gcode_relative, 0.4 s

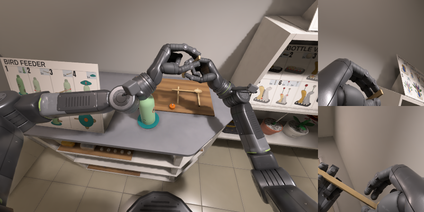R 528 -86 261, -17 98 7, 76 9 64, 18, tips 15 32 123, 24 65 125, 6 64 124, -10 40 64, -21 39 58. L 466 -86 336, 15 -99 -6, -75 -7 -66, 6, tips 15 -35 125, 24 -57 125, 6 -56 126, -10 -42 58, -22 -41 52. Base. Camera 143 2 507, 66 2 -75, 3 -100 0

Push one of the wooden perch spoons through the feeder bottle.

T1 G91 G1 X0.1 Y-0.5 Z0.8 A-0.9 B-0.4 C-1.0 S20.6
T1 M100 (thumb) 0.0 0.1 0.4
T1 M100 (index) -1.0 -2.4 -0.2
T1 M100 (middle) 0.0 0.6 -0.5
T1 M100 (ring) 0.5 -0.1 0.1
T1 M100 (little) -0.5 0.0 0.1
T2 G91 G1 X0.0 Y0.0 Z0.0 A0.0 B0.0 C0.0 S0.0
